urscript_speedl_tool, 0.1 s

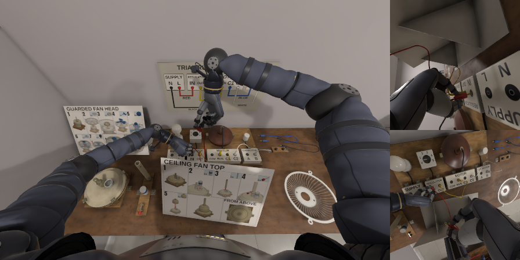R 14 370 330, -53 63 -57, 61 75 26, 0, tips 18 37 124, 18 58 127, 7 45 63, -10 43 56, -22 42 51. L -21 626 376, 67 67 33, -50 7 86, 1, tips 17 -36 124, 16 -58 126, 7 -45 63, -10 -43 56, -22 -42 51. Base. Head 0 50. Camera 714, 0 77 64, 100 0 0

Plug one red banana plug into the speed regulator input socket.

speedl(in_tool([0.000, 0.000, 0.000, 0.00, 0.00, 0.00]), a=5) # right
rq_move(255) # right
set_thumb([0.000, 0.000, 0.000]) # right
set_index([0.000, 0.000, 0.000]) # right
set_middle([0.000, 0.000, 0.000]) # right
set_ring([0.000, 0.000, 0.000]) # right
set_little([0.000, 0.000, 0.000]) # right
speedl(in_tool([0.009, -0.006, 0.007, 0.00, 0.00, 0.00]), a=5) # left
rq_move(255) # left
set_thumb([0.000, 0.000, 0.000]) # left
set_index([0.000, 0.000, 0.000]) # left
set_middle([0.000, 0.000, 0.000]) # left
set_ring([0.000, 0.000, 0.000]) # left
set_little([0.000, 0.000, 0.000]) # left
set_base([0.000, 0.000, 0.00])
set_head([0.00, 0.00])
